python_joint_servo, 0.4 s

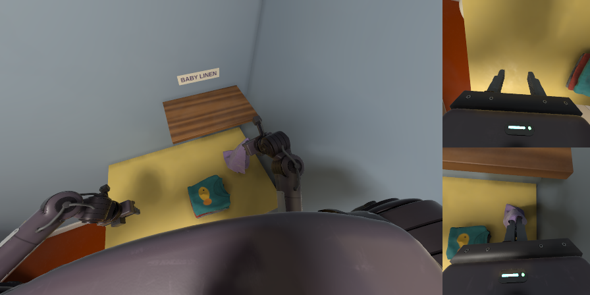R joints -15 -9 9 129 -28 -76 -3, 471 -200 309, 60 9 -79, 29 -95 11, 2. L joints -25 63 -4 116 -67 -38 116, 299 348 162, 9 2 -100, 24 -97 0, 50. Torso joints 944. Base. Camera 123 -11 843, 54 -10 -83, -18 -98 0
right.servo_j([-0.256, -0.163, 0.151, 2.253, -0.485, -1.326, -0.051])
right.gripper.move(0.002)
left.servo_j([-0.436, 1.094, -0.061, 2.033, -1.177, -0.665, 2.029])
left.gripper.move(0.050)
torso.move(0.944)
base.move(0.000, 0.000, 0.000)

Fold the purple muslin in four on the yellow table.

right.servo_j([-0.256, -0.162, 0.150, 2.253, -0.485, -1.325, -0.051])
right.gripper.move(0.000)
